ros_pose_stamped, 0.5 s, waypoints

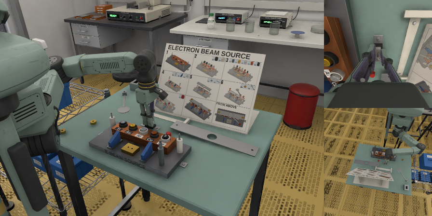R 633 -93 32, 0 0 -100, 100 0 0, 13. Base. Camera -97 -651 595, 72 49 -49, 54 -84 -5
pose: {position: {x: 0.6332, y: -0.0925, z: 0.0320}, orientation: {x: -0.707, y: -0.707, z: 0.000, w: 0.001}}
gripper: {position: 0.0134}
base: {forward: 0.0000, left: 0.0000, turn_left: 0.000}

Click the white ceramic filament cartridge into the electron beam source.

pose: {position: {x: 0.6200, y: -0.0952, z: 0.0845}, orientation: {x: -0.707, y: -0.707, z: -0.001, w: 0.001}}
gripper: {position: 0.0077}
